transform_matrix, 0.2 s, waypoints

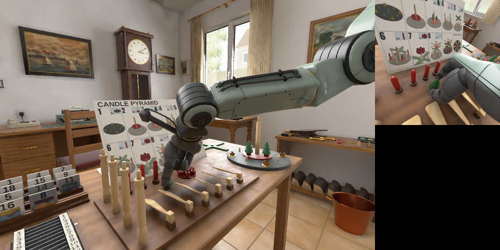R 362 610 49, 17 30 -94, 87 -50 0, 15, tips 20 30 149, 21 78 150, 8 52 89, -14 48 79. Camera -105 724 273, 92 -35 -16, -35 -94 -1
matrix: 0.469 0.866 0.173 0.362 0.814 -0.500 0.296 0.610 0.343 0.002 -0.940 0.049; gripper: 0.015; thumb: 0.020 0.030 0.149; index: 0.021 0.078 0.150; middle: 0.008 0.052 0.089; ring: -0.014 0.048 0.079

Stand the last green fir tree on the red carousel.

matrix: 0.469 0.866 0.173 0.362 0.814 -0.500 0.296 0.610 0.343 0.001 -0.939 0.049; gripper: 0.009; thumb: 0.020 0.035 0.149; index: 0.021 0.072 0.150; ring: -0.014 0.048 0.080
